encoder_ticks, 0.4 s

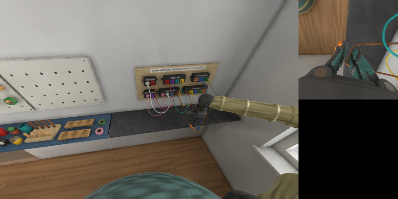R joints 113 80 55 129 -105 -72 -29, 570 -406 824, 20 -3 -98, 96 -17 20, 16. Torso joints 574. Base. Camera 128 -11 1433, 76 -10 -64, -13 -99 0
3336,2953,2673,3517,857,1227,1724,16,574,0,0,2048

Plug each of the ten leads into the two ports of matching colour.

3327,2945,2663,3498,875,1244,1690,0,574,-1,0,2046
